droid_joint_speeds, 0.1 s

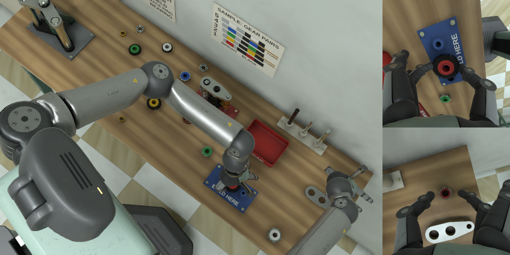R joints 43 26 -36 50 -40 -39 151, 744 -318 38, 47 1 -88, 1 -100 -1, 47, tips 0 -33 145, 23 103 129, 0 32 146, -23 103 129. L joints 70 0 -101 76 -69 -14 153, 454 -89 57, -2 -10 -99, -98 18 0, 48, tips 0 33 145, 23 -79 145, 0 -32 146, -23 -79 145. Torso joints 875. Base. Camera 154 -229 1448, 22 26 -94, 76 -65 0

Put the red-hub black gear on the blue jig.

[0.02, -0.04, -0.03, -0.12, 0.07, 0.07, -0.07, 0.62, 0.000, 0.000, 0.000, 0.000, 0.000, 0.000, 0.000, 0.000, 0.000, 0.000, 0.000, 0.000, 0.00, 0.00, 0.00, 0.00, 0.00, 0.00, 0.00, 0.74, 0.000, 0.000, 0.000, 0.000, 0.000, 0.000, 0.000, 0.000, 0.000, 0.000, 0.000, 0.000, 0.000, 0.000, 0.000, 0.00]
